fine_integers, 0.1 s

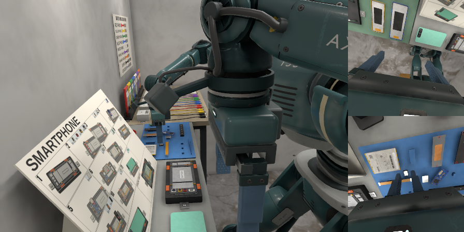R 431 -260 855, 0 0 -100, 7 -100 0, 26. L 301 315 1051, 0 0 -100, 0 -100 0, 110. Base. Camera 368 562 1248, 1 -94 -35, -100 1 -5
43149,-25963,85496,31380,1069,-45,2604,30051,31517,105097,31414,-1,-12,11000,0,0,0

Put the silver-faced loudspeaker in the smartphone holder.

43185,-25826,84896,31378,1060,-41,2604,30055,31517,105103,31415,-2,-10,11000,-4,2,0
